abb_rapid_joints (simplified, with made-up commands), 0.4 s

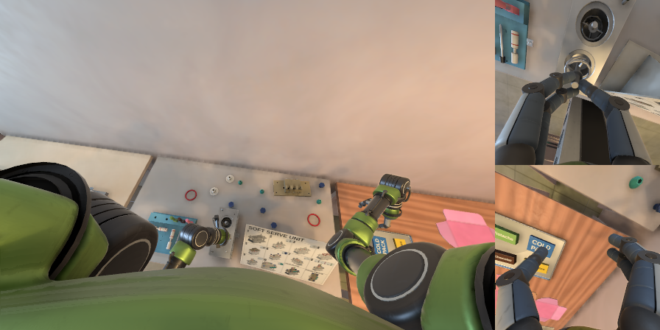R joints 38 15 81 -39 -109 -77, 395 -552 197, 0 0 -100, 87 50 0, 90, tips 0 -55 146, 12 53 147, -12 53 147. L joints -17 -50 131 32 -62 110, 172 152 187, 4 9 -100, 25 -97 -8, 0, tips 0 8 145, 12 -12 147, -12 -4 145. Torso joints 838. Base. Camera 97 10 1022, 50 8 -86, 16 -99 0
T_ROB_R: MoveAbsJ [38.3,15.0,81.2,-38.8,-108.6,-77.0], v10, fine, tool0;
T_ROB_R: g_MoveTo 90.5;
T_ROB_R: Set_thumb [0.0,-54.5,145.9];
T_ROB_R: Set_index [11.5,53.1,146.5];
T_ROB_R: Set_middle [-11.5,53.1,146.5];
T_ROB_L: MoveAbsJ [-16.9,-50.3,131.3,32.4,-62.3,109.5], v10, fine, tool0;
T_ROB_L: g_MoveTo 0.0;
T_ROB_L: Set_thumb [0.0,8.4,145.5];
T_ROB_L: Set_index [11.5,-11.5,146.6];
T_ROB_L: Set_middle [-11.5,-3.8,144.7];
Set_torso [837.8];
Set_base [0.0,0.0,0.0];

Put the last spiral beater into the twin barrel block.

T_ROB_R: Set_thumb [0.0,-54.8,145.9];
T_ROB_R: Set_index [11.5,52.8,147.1];
T_ROB_R: Set_middle [-11.5,52.8,147.1];
T_ROB_L: MoveAbsJ [-21.9,-49.1,128.9,30.9,-61.9,106.6], v50, fine, tool0;
T_ROB_L: Set_thumb [0.0,3.6,143.2];
T_ROB_L: Set_index [11.5,-3.8,143.6];
T_ROB_L: Set_middle [-11.5,-4.1,144.6];
Set_base [0.1,0.0,0.0];
